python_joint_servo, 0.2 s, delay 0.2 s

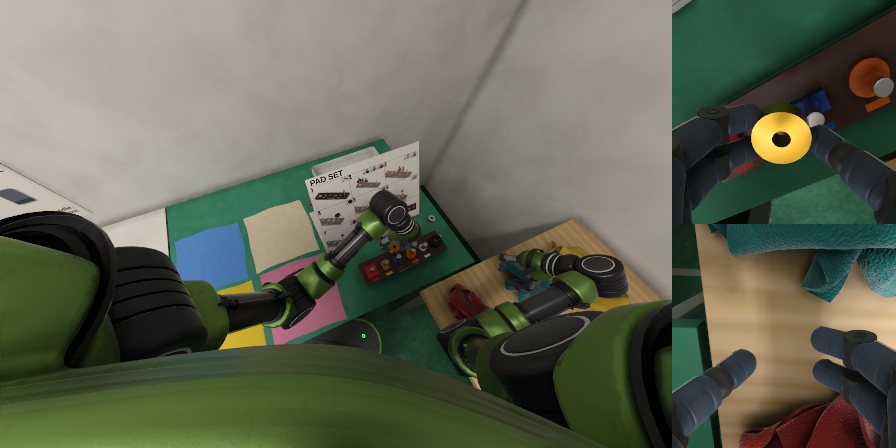R joints 56 9 105 43 -111 102, 371 -530 882, 0 0 -100, -78 -62 0, 34, tips 0 -26 145, 12 25 146, -12 25 146. L joints -42 13 104 29 -89 137, 408 -149 912, 0 1 -100, -5 -100 -1, 27, tips 0 22 145, 12 -22 146, -12 -22 146. Torso joints 628. Base. Head 8 62. Camera 97 7 1615, 46 7 -88, 14 -99 0
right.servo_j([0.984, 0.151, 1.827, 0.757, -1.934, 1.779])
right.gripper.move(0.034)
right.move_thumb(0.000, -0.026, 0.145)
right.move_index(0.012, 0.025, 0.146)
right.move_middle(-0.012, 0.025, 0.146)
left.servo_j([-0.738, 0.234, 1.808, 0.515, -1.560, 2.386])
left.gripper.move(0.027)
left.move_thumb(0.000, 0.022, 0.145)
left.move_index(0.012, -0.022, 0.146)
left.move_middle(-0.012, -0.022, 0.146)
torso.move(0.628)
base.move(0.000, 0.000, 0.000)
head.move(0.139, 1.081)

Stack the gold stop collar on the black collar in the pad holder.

right.servo_j([0.985, 0.151, 1.828, 0.758, -1.935, 1.780])
right.move_index(0.012, 0.026, 0.147)
left.servo_j([-0.789, 0.480, 1.451, 0.575, -1.519, 2.232])
left.gripper.move(0.012)
left.move_thumb(0.000, 0.011, 0.142)
left.move_index(0.012, -0.011, 0.143)
left.move_middle(-0.012, -0.012, 0.144)
